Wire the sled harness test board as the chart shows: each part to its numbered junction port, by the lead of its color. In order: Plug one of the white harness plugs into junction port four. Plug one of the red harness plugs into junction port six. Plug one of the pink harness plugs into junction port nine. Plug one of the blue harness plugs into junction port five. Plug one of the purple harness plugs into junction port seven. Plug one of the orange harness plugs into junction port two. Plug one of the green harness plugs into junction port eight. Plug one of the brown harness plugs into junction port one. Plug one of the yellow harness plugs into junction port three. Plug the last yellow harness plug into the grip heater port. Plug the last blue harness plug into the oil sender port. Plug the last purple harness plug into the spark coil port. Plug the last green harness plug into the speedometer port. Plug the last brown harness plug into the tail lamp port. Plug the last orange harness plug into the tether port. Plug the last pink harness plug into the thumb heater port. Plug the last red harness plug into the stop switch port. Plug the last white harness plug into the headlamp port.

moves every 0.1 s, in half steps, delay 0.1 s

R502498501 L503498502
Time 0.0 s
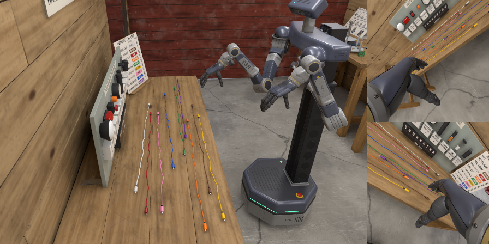C531 R540677652500600500400500494096t515488623i521606624m504606625r487607622l472604602e619681660 L603656545501600500600499506096t515512623i521394624m504394625r487393622l472396602e671668538

Lm500502500
Li498500500m500519499r500511501l500502501
R502500504 Li496500500m500544485r500542494l502524507
Li495500500m502556462r502564467l506554496
L500498503m502542456r503552448l507562468
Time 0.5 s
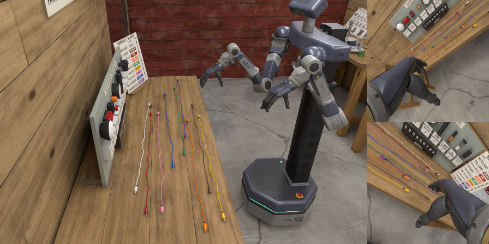C531 R540677652500600501400500494096t515488623i521606624m504606625r487607622l472604602e619681661 L603656545501600500600499506081t515512623i517394624m504438610r488436614l474422609e671668538

Li498500500m502519468r502523454l504539454
Lr501504475l502512462
Lm500501494
Lm500500495r500500498
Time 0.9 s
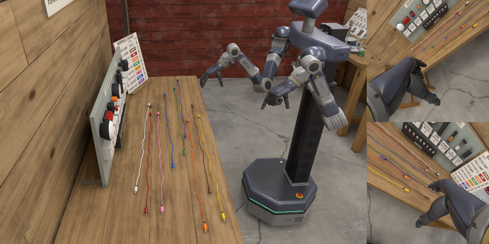C531 R540677652500600501400500494096t515488623i521606624m504606625r487607622l472604602e619681661 L603656545501600500600499506071t515512623i516395624m506457578r490460568l479461562e671667538

Rm500498500 Lr500500498l500500498
Ri498500500m500481499r500489501l500498501
Ri496500500m500456485r500458494l502476507 Lr500500499
Ri495500500m502444462r502436467l506446496
